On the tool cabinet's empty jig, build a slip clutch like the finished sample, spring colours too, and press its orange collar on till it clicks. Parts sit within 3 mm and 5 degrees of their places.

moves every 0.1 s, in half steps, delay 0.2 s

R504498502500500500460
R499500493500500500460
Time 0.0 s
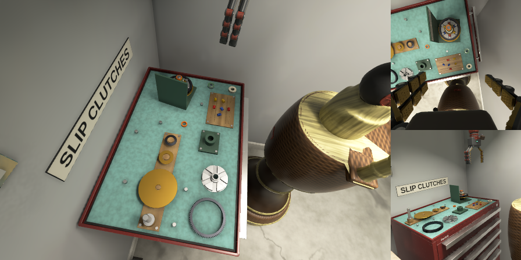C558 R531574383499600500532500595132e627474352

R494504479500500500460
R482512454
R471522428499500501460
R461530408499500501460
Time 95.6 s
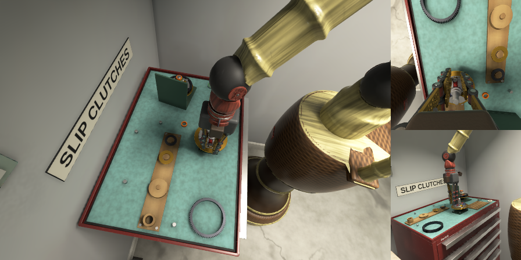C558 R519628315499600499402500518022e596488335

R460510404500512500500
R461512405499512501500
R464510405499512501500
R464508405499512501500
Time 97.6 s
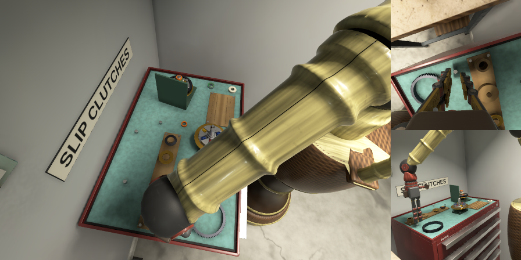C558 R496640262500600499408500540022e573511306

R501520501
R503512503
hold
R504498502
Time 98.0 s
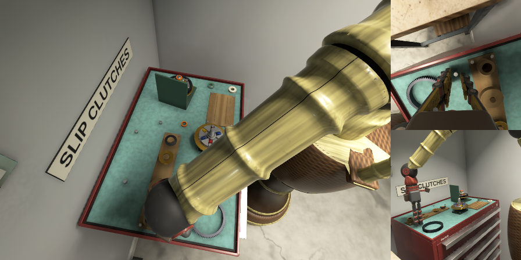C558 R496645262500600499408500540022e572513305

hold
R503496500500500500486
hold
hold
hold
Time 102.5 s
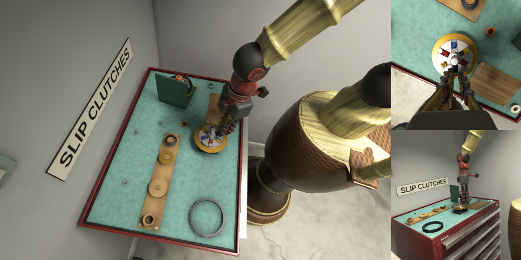C558 R534633335499600499464500593012e605485342

R501494501
R503482500
R503462500
R500434497
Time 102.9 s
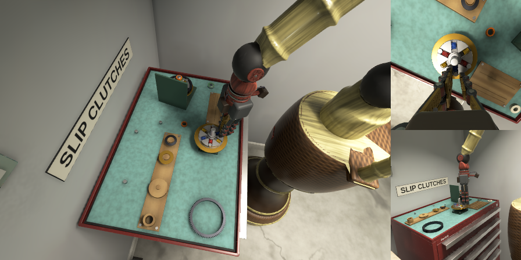C558 R533633335499600499464500593018e604485342

R492412488500500500504
R470422465
R445450441
R425488425
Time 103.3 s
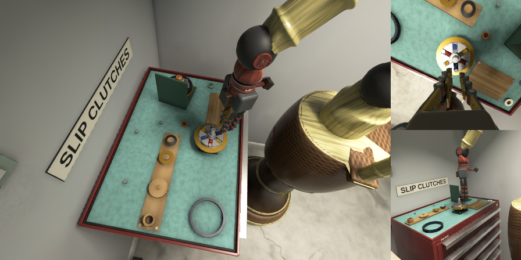C558 R533622334498600499464500593018e612482343

R415510421
R414522425
R413522430
R413524436
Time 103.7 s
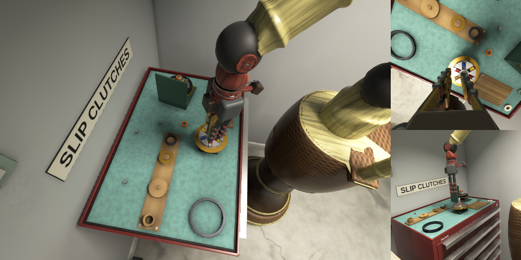C558 R518617320500600500464500593022e601485337

R410524439
R403524443
R399524447
R397526454
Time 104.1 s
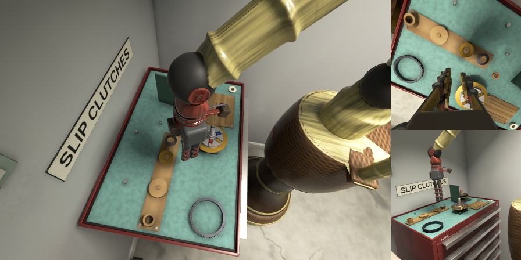C558 R499623306500600500464500593022e584494330

R395526458
R394524465
R394524471
R398528475
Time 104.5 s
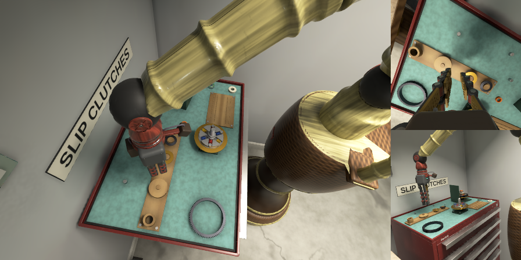C558 R478628296500600500464500593022e567508323

R407534480
R438536489
R470532498
R494516503
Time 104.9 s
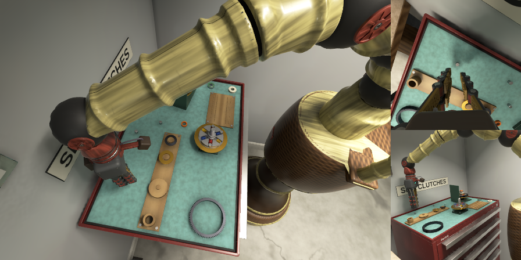C558 R457635290500600499463501593022e552527319

hold
hold
R501498501
hold
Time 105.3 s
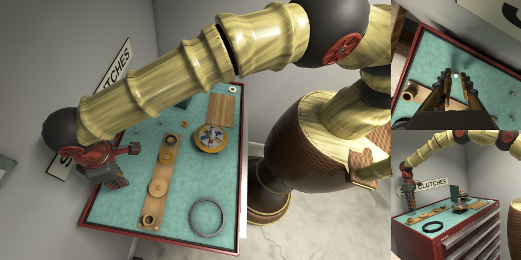C558 R452640290499600499464501593022e549532318

R501502501
R503508503
R504516502
R504522502
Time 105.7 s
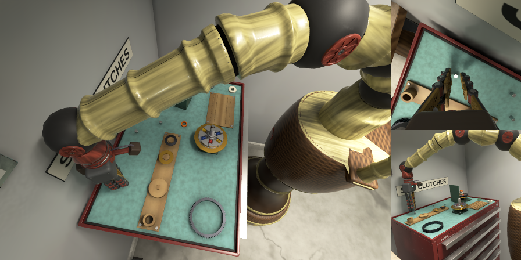C558 R452640290499600499464501593022e549533318

R504520502
R504514502
hold
hold
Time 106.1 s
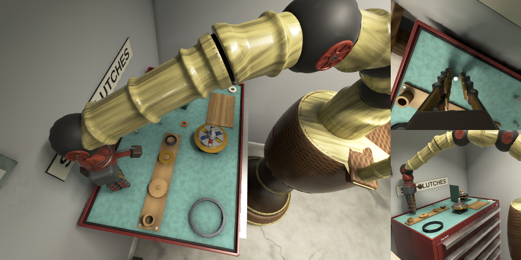C558 R452645290499600499464501593022e548535318

hold
R504496502500500500486
hold
hold
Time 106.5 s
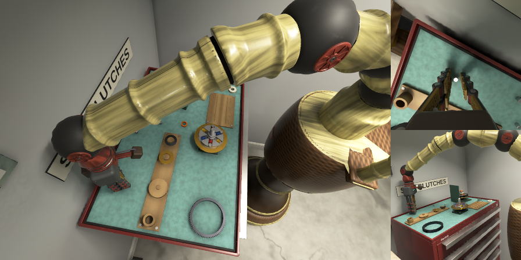C558 R452646290499600499464501593022e548535318

hold
hold
hold
hold
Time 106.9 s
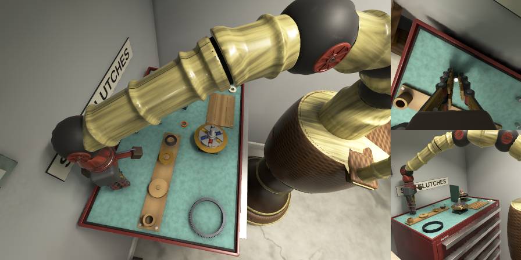C558 R452646290499600499464501593011e548536318

R501496501500500500497
R503494503500500500497
R506482503500500500497
R512468508500500500497
R533456521500500500497
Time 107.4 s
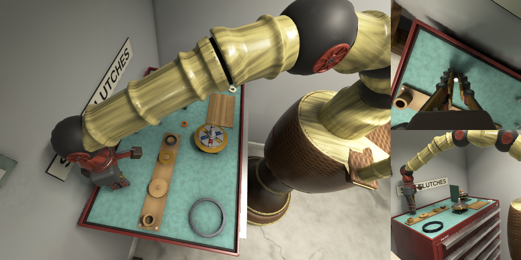C558 R452646290499600499464501593011e548536318

R560454538500500500497
R580460551500500500497
R591472557500500500497
R594484560500500500497
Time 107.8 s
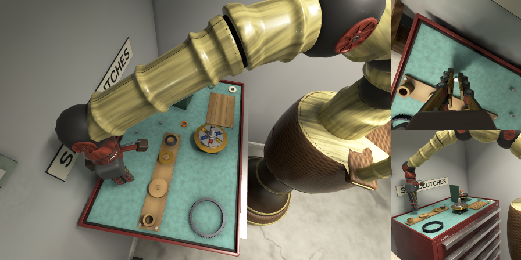C558 R458639294499600499464500593011e553526321

R593486559501500499497
R593486559500500497504
R594484560
R594484560
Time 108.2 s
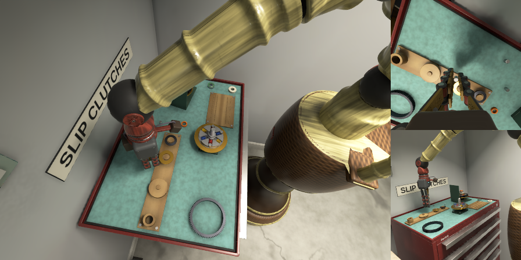C558 R476635305498600499464500593011e566510327

R594484560501500499500
R591486557
R582488552
R561496539
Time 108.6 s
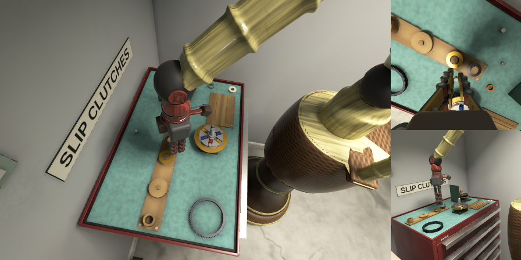C558 R495633317498600499464501593011e579498334

R536504524
R515506510
hold
hold
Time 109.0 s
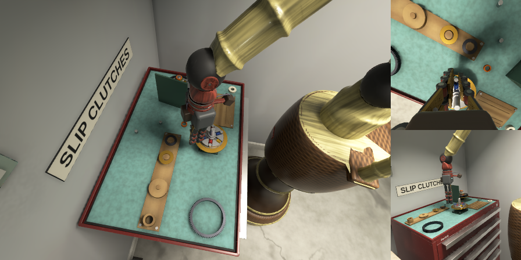C558 R508632325499600499464500593011e588493338

hold
hold
hold
R508498503
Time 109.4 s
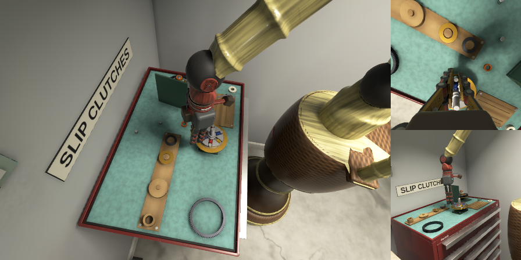C558 R509633325499600499464500593011e588493338

R515500505
R520500506
R518498508
R514496506
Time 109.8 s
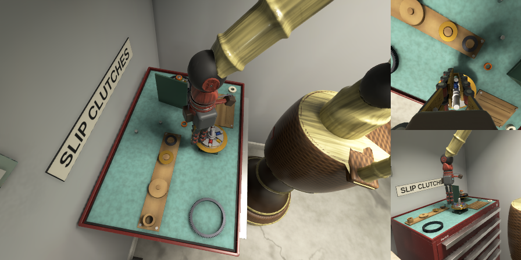C558 R510633325499600499464500593011e588493338

R508496503500500500510
R504498502500500500507
hold
hold
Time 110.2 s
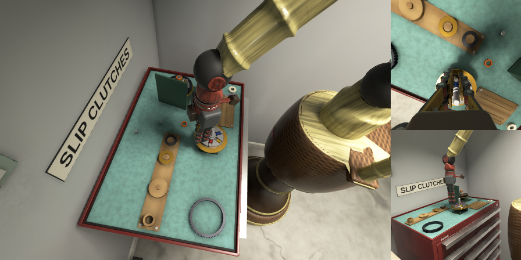C558 R512633326499600499464500593011e590492338

hold
hold
R501494501500500500504
R500484503500502500500
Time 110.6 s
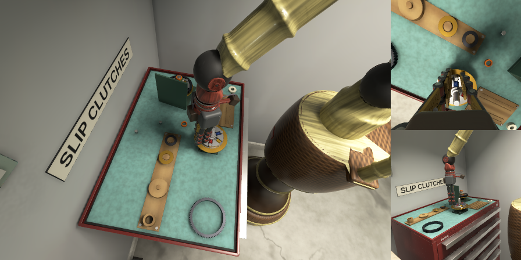C558 R512633326499600499464500593018e590492338

R493474504500506500500
R469468507500512500500
R442470511500516500500
R417488517500520500500
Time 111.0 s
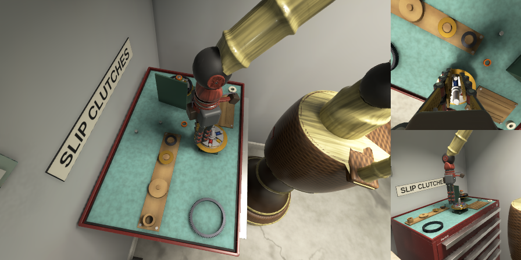C558 R511631327499600499465500594018e590491338

R405504518500522500500
R400512519500524500500
R400510519500524503500
R403508522500524503500
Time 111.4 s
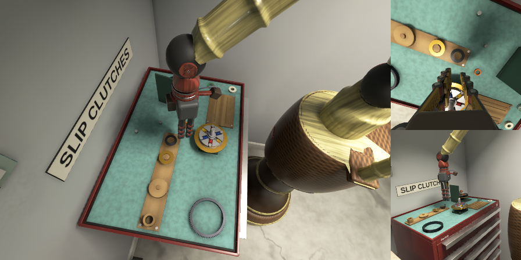C558 R496629330500600499478501598022e581496339

R404508521500524503500
R402510521500524503500
R402512518500522503500
R407518518500522503500
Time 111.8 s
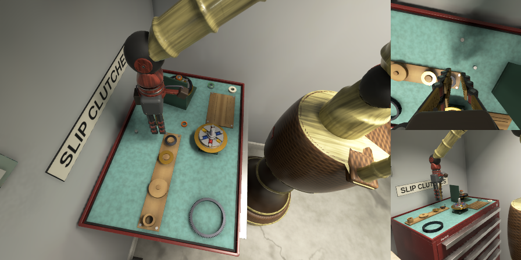C558 R475631334500600499495501600022e566507341

R422524516500520503500
R453528511501514501500
R480524505500508503500
R499512501500504503500
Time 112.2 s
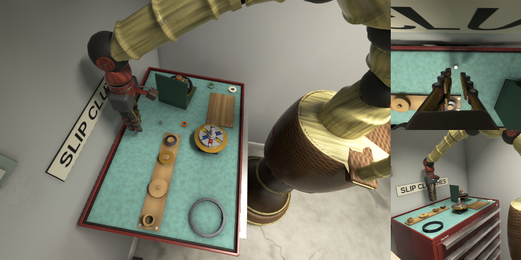C558 R456636337500600499511501599022e553522342

hold
hold
hold
hold
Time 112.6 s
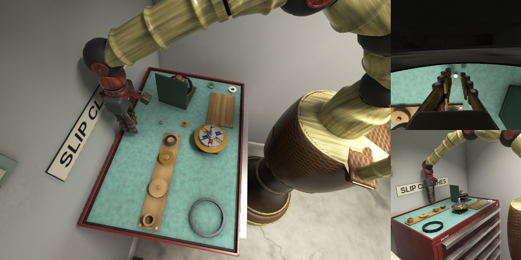C558 R453640338499600499515501599022e550525342

hold
R503496500
R504496499
hold
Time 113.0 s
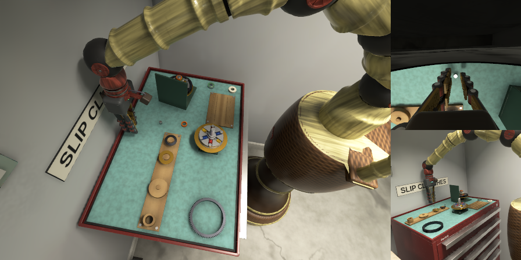C558 R452640338499600499515501599022e550525342

hold
hold
R504502502
R504508502
R504516502
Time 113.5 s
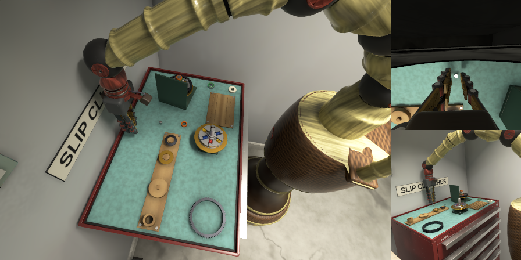C558 R453640338499600499515501599022e550525342

R504522502
R504520502
R504512502
hold
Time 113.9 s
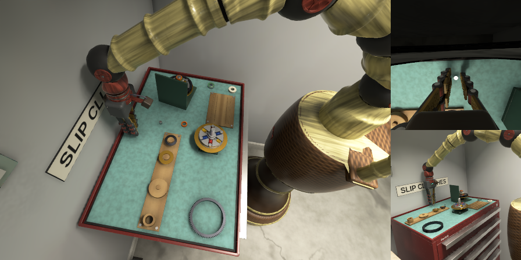C558 R453644338499600499515501599022e549527342

R504498502
R501496501500500500486
hold
hold
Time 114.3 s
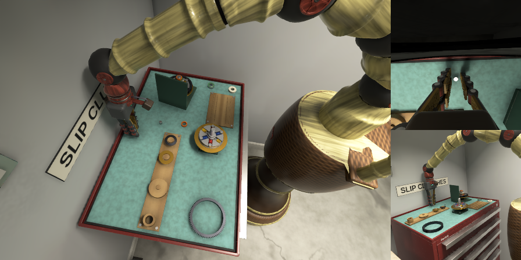C558 R453646338499600499515501599022e549528342

hold
hold
hold
hold
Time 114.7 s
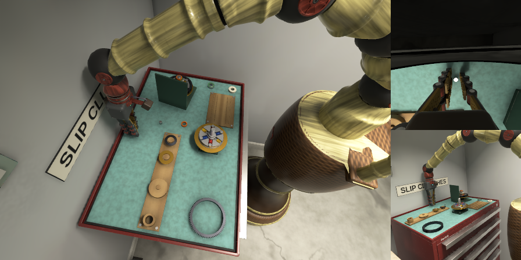C558 R453646338500600499515501599016e548528342

hold
R504494502501500501496
R507482502501504501500
R515466502500508500500
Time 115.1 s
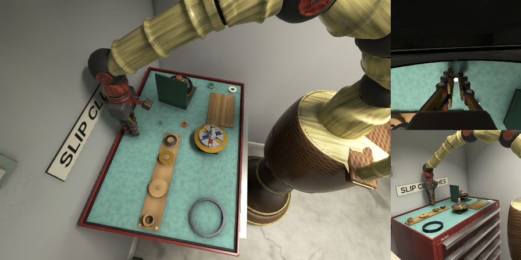C558 R453646338499600500515501599011e548528342

R542454504499514501500
R573452505500520500500
R600460505500526500500
R612472505499526499500
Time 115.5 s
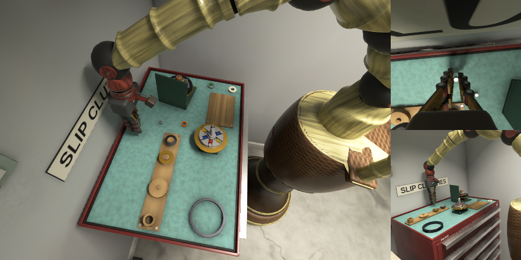C558 R458640338498600500522501598011e552523342

R616482507500526497500
R614484508500528497500
R614484508500528497500
R614484508500528497500
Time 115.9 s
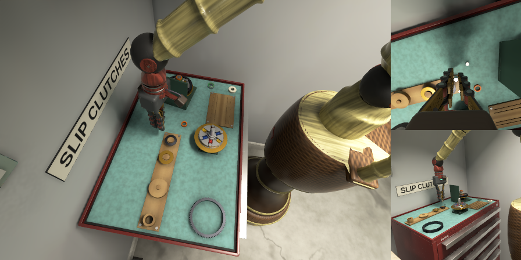C558 R480635339498600500539501592011e567507343

R610484507500526497500
R603486505499524499500
R576496506499518499500
R548504505500512497500
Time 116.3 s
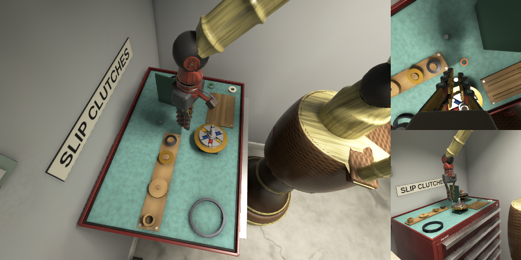C558 R503632340498600500556501583011e583495343

R518506502
hold
R501496501
hold
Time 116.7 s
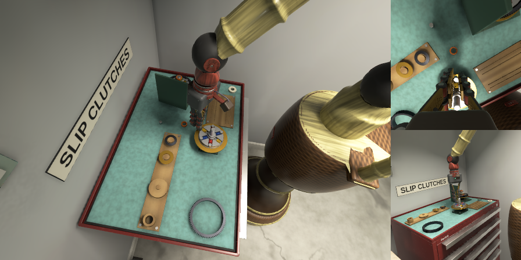C558 R511633340499600500562500578011e589492344

hold
R504496502
hold
hold
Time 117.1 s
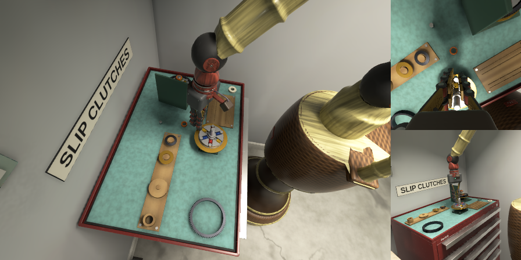C558 R511633340499600500562500578011e590492344

R504496502
R504496502
hold
hold
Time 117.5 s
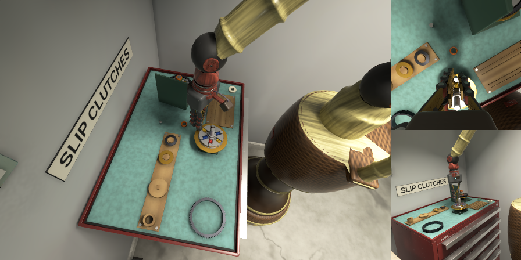C558 R511633340500600500562500578011e590492344

R509498497
R513500493
R516500491
R516498491
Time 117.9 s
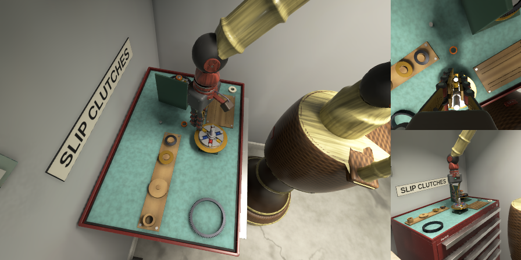C558 R512633340499600500562500578011e590492344

R512498495
R507498499499500501510
R504496502499500501507
hold
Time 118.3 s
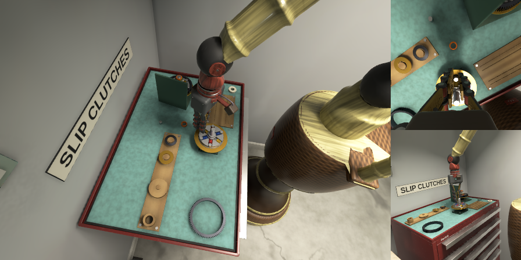C558 R514633338499600500562500578011e591491343

R503496500
hold
hold
R501494501500500500504
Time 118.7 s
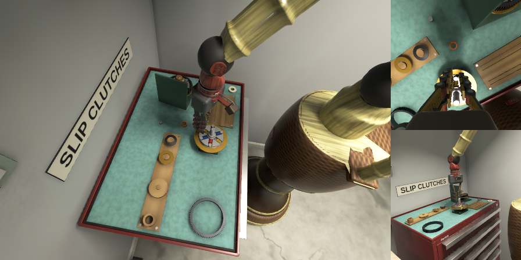C558 R514633338499600500562501578018e592491343

R500484503
R493474504
R469472510
R443478518
